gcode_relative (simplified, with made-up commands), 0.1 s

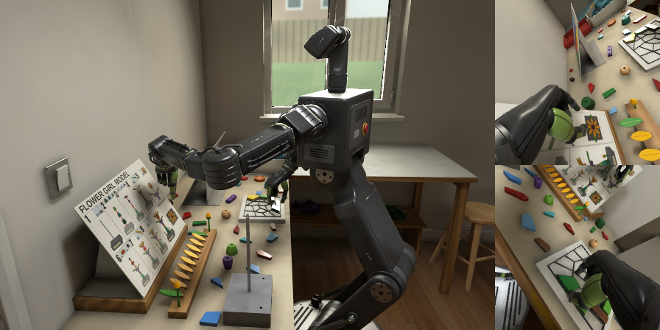R 258 1 830, 0 0 -100, 59 81 0, 21, tips 15 22 124, 15 72 126, 7 43 74, -10 40 66, -21 39 59. L 459 384 960, 0 0 -100, -68 73 0, 17, tips 15 -24 124, 15 -70 125, 7 -44 74, -9 -40 66, -21 -39 59. Base. Camera -433 1173 1438, 55 -77 -31, -82 -58 -2

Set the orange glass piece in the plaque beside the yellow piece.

T1 G91 G1 X0.8 Y-12.8 Z7.0 A0.2 B0.2 C3.3 S21.1
